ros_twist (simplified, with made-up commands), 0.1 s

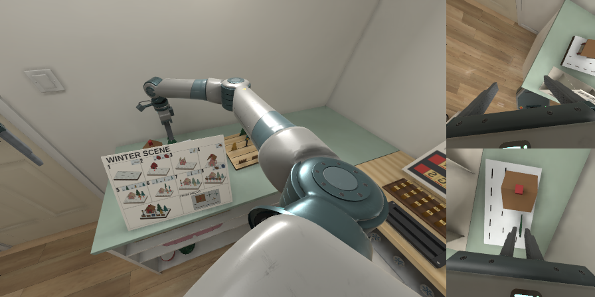R 739 -326 118, 0 0 -100, 94 -35 0, 22. L 684 160 308, 0 0 -100, 9 -100 -1, 128. Base. Head -47 44. Camera 113 -61 633, 49 -53 -70, -73 -68 0

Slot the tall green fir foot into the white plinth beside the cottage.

right_twist: {linear: {x: 0.000, y: 0.000, z: 0.000}, angular: {x: 0.00, y: 0.00, z: 0.00}}
right_gripper: {position: 0.022}
left_twist: {linear: {x: 0.000, y: 0.000, z: 0.000}, angular: {x: 0.00, y: 0.00, z: 0.00}}
left_gripper: {position: 0.128}
cmd_vel: {linear: {x: 0.000, y: 0.000}, angular: {z: 0.00}}
head: {pan: 0.00, tilt: 0.00}
